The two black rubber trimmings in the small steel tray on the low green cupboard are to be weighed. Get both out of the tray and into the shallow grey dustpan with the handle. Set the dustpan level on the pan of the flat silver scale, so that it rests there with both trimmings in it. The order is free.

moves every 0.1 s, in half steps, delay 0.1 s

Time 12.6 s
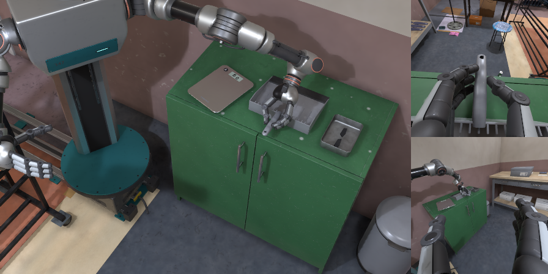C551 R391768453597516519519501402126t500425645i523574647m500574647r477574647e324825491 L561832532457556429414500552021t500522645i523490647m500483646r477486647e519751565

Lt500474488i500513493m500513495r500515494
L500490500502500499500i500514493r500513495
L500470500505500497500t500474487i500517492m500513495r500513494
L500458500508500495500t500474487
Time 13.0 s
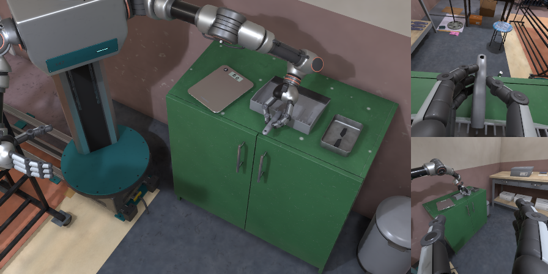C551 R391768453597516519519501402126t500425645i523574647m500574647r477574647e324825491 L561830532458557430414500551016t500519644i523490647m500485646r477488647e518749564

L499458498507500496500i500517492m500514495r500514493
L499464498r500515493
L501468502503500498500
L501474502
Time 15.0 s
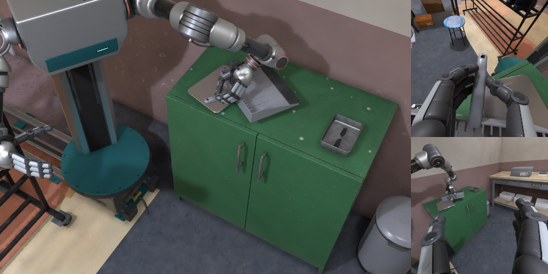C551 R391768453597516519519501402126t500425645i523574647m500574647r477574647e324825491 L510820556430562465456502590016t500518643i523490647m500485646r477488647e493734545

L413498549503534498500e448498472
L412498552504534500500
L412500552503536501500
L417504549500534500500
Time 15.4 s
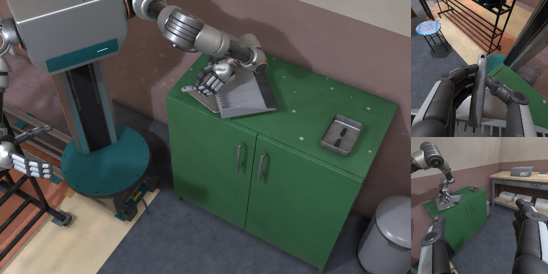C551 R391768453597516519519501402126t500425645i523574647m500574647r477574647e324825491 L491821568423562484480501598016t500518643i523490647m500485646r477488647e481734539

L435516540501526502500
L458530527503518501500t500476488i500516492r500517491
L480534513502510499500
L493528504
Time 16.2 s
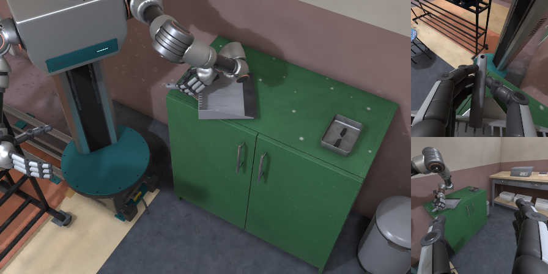C551 R391768453597516519519501402126t500425645i523574647m500574647r477574647e324825491 L480828575421561495495501600016t500518643i523490646m500485646r477488646e477741535

L500500500499500498500t500482492i500512494m500512495r500512494
Lt500494498i500504499m500504499r500504499
Lt500501500i500499500m500499500r500499500
Lt500501500m500499500r500499500
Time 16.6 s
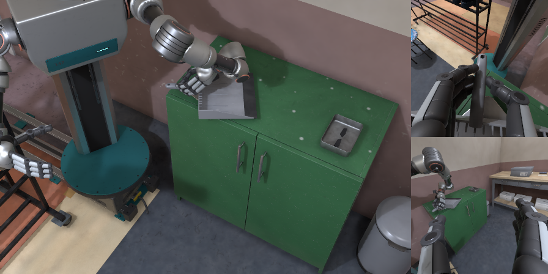C551 R391768453597516519519501402126t500425645i523574647m500574647r477574647e324825491 L480828575421561495495501600018t500519644i523489647m500484646r477487647e477741535

L500500500500500500500t500502500i500498500m500498500r500499499
Lt500502500i500497500m500498500r500498499
Lt500506500i500491500m500495500r500493499
Lt500513501i500479500m500489500r500484499
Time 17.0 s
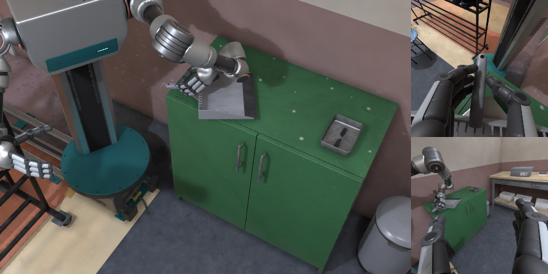C551 R391768453597516519519501402126t500425645i523574647m500574647r477574647e324825491 L480828574421561495495502600024t500522644i523486646m500481646r477484646e477741535

Lt500512501i500479500m500489500r500483500
Lt500508501i500488500r500489500
Lt500502500m500496500r500496500
Lm500498500
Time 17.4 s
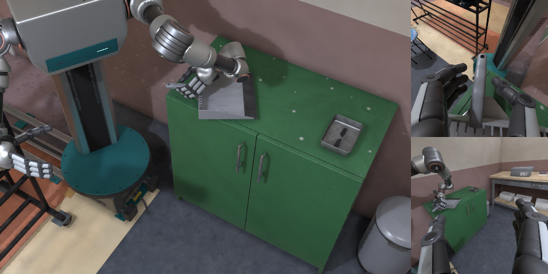C551 R391768453597516519519501402126t500425645i523574647m500574647r477574647e324825491 L480828575421561495495501600045t500533645i523468646m500470646r477469646e477741535

L500498500i500501500
L500482500
L500462500
L500444500t500501500
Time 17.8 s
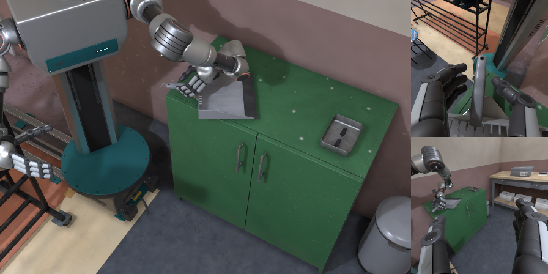C551 R391768453597516519519501402126t500425645i523574647m500574647r477574647e324825491 L480825574421561495495501600045t500532644i523469646m500469646r477469646e476739535

L498438501
L498446501
L500462500
L502480499
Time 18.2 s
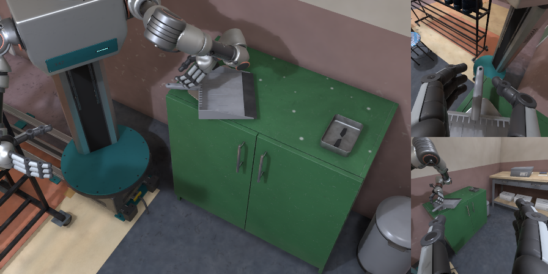C551 R391768453597516519519501402126t500425645i523574647m500574647r477574647e324825491 L480812575421562495495502600046t500533644i523469646m500469646r477469646e471729536

hold
hold
hold
Lt500502501i500496501m500497501r500497501
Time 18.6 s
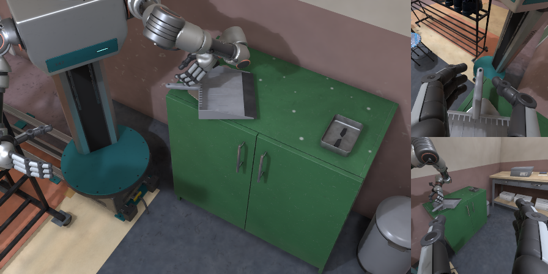C551 R391768453597516519519501402126t500425645i523574647m500574647r477574647e324825491 L480812575421561495495501600046t500533644i523469646m500469646r477469646e471729537

Lt500512504i500481503m500487503r500482503
Lt500524504i500455498m500472503r500459500
Lt500534501i500442487m500464500r500445490
Lt500531498i500450481m500470497r500455486
Li500477488r500474487
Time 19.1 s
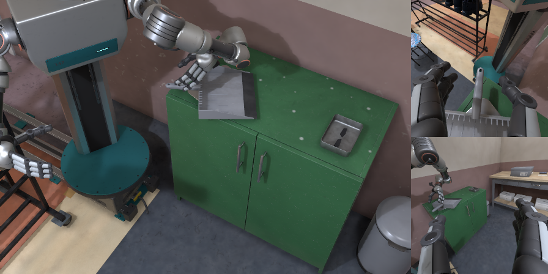C551 R391768453597516519519501402126t500425645i523574647m500574647r477574647e324825491 L480812575421561495495501600103t500559649i523418643m500438650r477421645e471729537

Lt500513497i500488491r500487491
Li500494495r500490492
Lt500503499
L511500498505494497500t500495499m500505500r500495496
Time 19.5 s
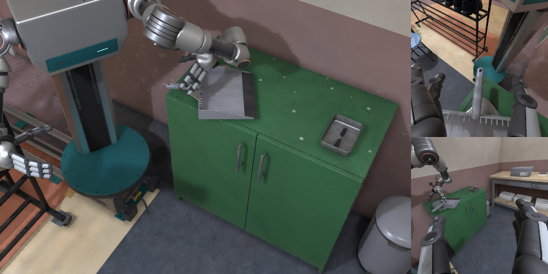C551 R391768453597516519519501402126t500425645i523574647m500574647r477574647e324825491 L480812575421561495495501600126t500575646i523399631m500427647r477400632e471729537

L530498490513486491500t500489500i500499499m500511500
L553498482524478485500t500490499m500511500e500498500
L572498475530468480500t500491499m500510499
L583498470533460477500t500493499m500510499
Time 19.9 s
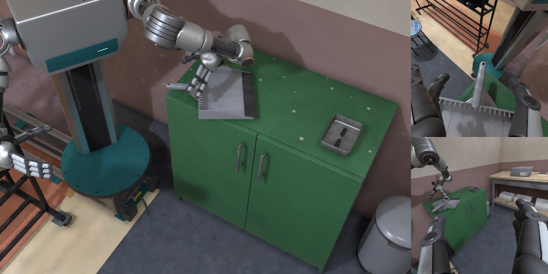C551 R391768453597516519519501402126t500425645i523574647m500574647r477574647e324825491 L487811572426567494485492598112t500566646i523398629m500437647r477397629e471729537

L586496471531456475500t500493500m500511500e508486509
L588496470529454474500t500494500m500512500e513480513
L589496471527452475500t500493500m500512500e510498505
L588498470525450476500t500492500m500512500e509510499
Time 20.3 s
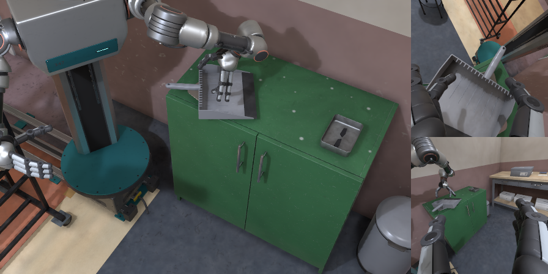C551 R391768453597516519519501402126t500425645i523574647m500574647r477574647e324825491 L509811565444582490447474581088t500558645i523398629m500452647r477397629e474729538

L588498470523448476500t500492499m500512500e508512497
L588498470520448475500t500491499m500512500e509512499
L586498471516446477500t500491500m500512500
L588498470512444478500t500491500m500505500
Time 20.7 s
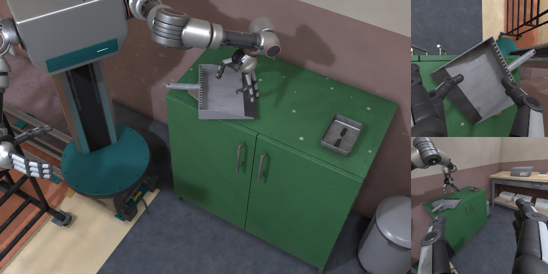C551 R391768453597516519519501402126t500425645i523574647m500574647r477574647e324825491 L528811558463592487416474548065t500549645i523398629m500466647r477397629e476732538

L588498470509444477500t500491500m500505500
L589498471508444478500t500490500
L588498470505444478500t500488500m500502500
L588500470500442478500t500498500m500505499
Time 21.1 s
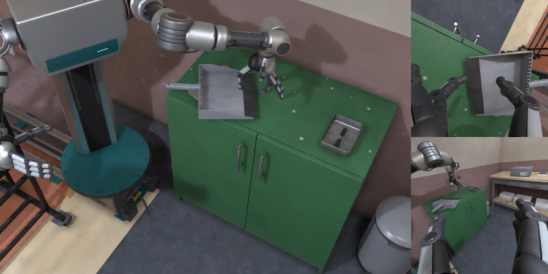C551 R391768453597516519519501402126t500425645i523574647m500574647r477574647e324825491 L548810551484597484401485507049t500539645i523397629m500472647r477397629e480736538

L588500470498442478500t500489498i500504503m500519495r500502502
L592502469494442480500t500496500i500499500m500499500r500501500
L596508469491442479500t500498500i500499499m500496501
L600516466490444480500t500499500m500490502r500498498
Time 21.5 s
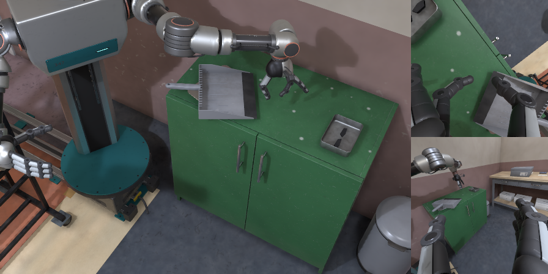C551 R391768453597516519519501402126t500425645i523574647m500574647r477574647e324825491 L569810544507598480407499463034t500531644i523398630m500479645r477399631e486742539

L603522464486448483500t500499500r500498498
L604532466485452484500
L603538467485458484500r500496496e551546524
L600542466486464485500r500496496e554544532
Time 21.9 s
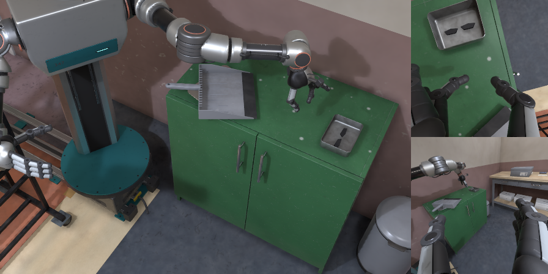C551 R391768453597516519519501402126t500425645i523574647m500574647r477574647e324825491 L592816537526594478428504431040t500530645i523398629m500472646r477401633e497752543

L595546470484468486500e557556537
L581542474485474488500e551550538
L561532480489480490500e539538532
L536518489493488493500
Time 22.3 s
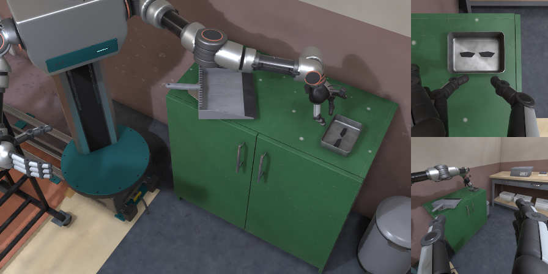C551 R391768453597516519519501402126t500425645i523574647m500574647r477574647e324825491 L610824531536590477444501417040t500530645i523397629m500472646r477401633e506761550

L514506496
hold
hold
hold
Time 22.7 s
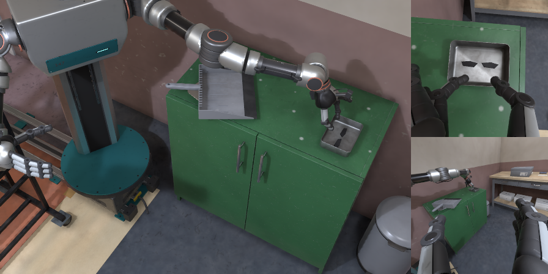C551 R391768453597516519519501402126t500425645i523574647m500574647r477574647e324825491 L614827529540588476448501414040t500530645i523397629m500472646r477401633e509764553

L504528500498500501500
L507554500498498501500
L504556502
L496544505
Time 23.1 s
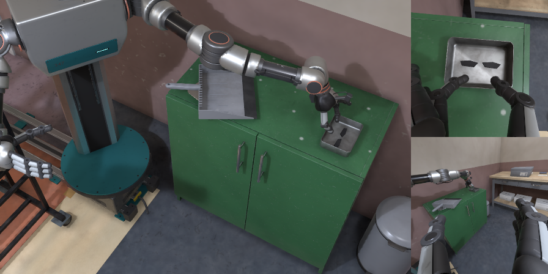C551 R391768453597516519519501402126t500425645i523574647m500574647r477574647e324825491 L615833529540588476449500414040t500530645i523397629m500472646r477401633e511768554

L479524511
L462506522501500502500
L446500530
L436500537502500503500e447466455
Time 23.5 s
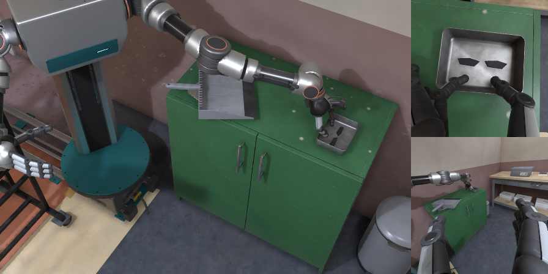C551 R391768453597516519519501402126t500425645i523574647m500574647r477574647e324825491 L609839533540589476449499414040t500530645i523397629m500472646r477401633e504768548

L432500539
L433500541503500505500
L435500540
L437500539503500505500
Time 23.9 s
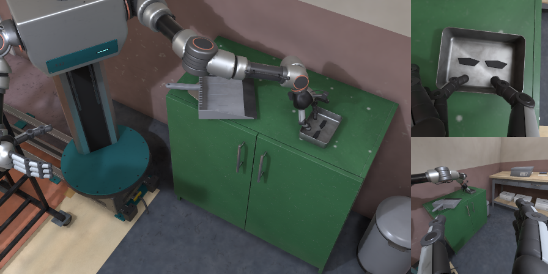C551 R391768453597516519519501402126t500425645i523574647m500574647r477574647e324825490 L596839540539589477449499414040t500530645i523397629m500472646r477401633e495762542

L442500535
L452500529e478478488
L474500515
hold
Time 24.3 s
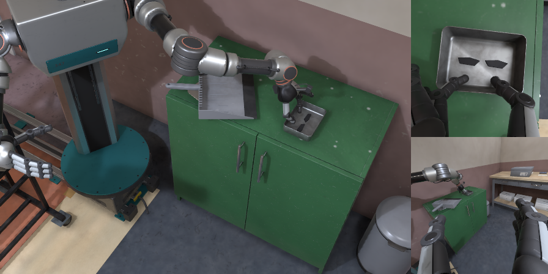C551 R391768453597516519519501402126t500425645i523574647m500574647r477574647e324825491 L583839548537590477449500414040t500530645i523397629m500472646r477401633e487757537

L498502501
L500500500501500502500
hold
hold
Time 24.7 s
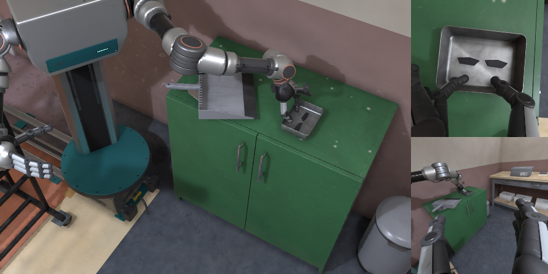C551 R391768453597516519519501402126t500425645i523574647m500574647r477574647e324825491 L582839548537590478449500414040t500530645i523397629m500472646r477401633e487757537

L506474498500502500500t500498500m500502500
L508450495503506501500t500496500m500504500
L508450490513524501500t500496500m500504500
L507462486522542500500t500496500m500504500
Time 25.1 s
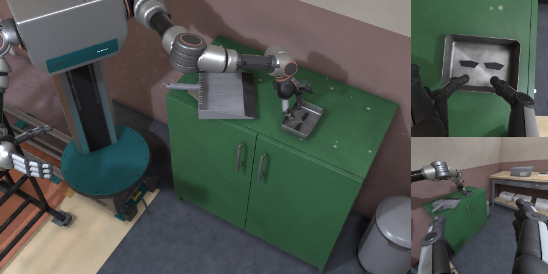C551 R391768453597516519519501402126t500425645i523574647m500574647r477574647e324825491 L584832548535591478445501417036t500528645i523397629m500475646r477401633e487754537

L507478486524550501500t500496500m500504500
L506492487524552501500t500496500m500504500e510504505
L504498488523554502500t500499500m500501500e514504507
L501498490521554503500t500493498i500502502m500511496r500497498e514508507
